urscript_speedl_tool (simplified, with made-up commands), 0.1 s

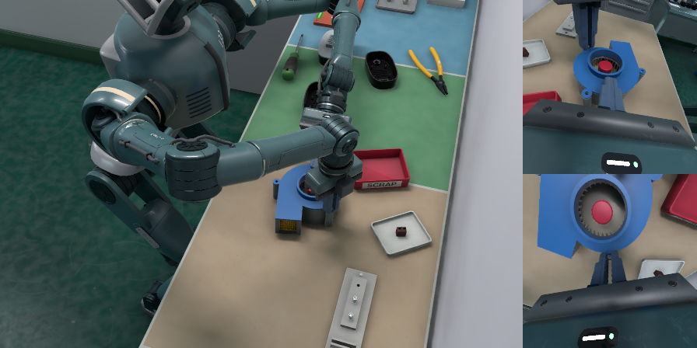R 127 993 771, 0 100 0, 84 0 55, 8. L 102 992 888, -28 45 -85, -95 1 32, 0. Base. Camera 1062, -2 76 65, 100 2 0

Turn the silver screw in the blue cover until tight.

right: speedl(in_tool([0.000, 0.000, 0.000, -0.01, 0.01, 1.95]), a=5)
right: rq_move(244)
left: speedl(in_tool([0.000, 0.000, 0.000, 0.00, 0.00, 0.00]), a=5)
left: rq_move(255)
set_base([0.000, 0.000, 0.00])
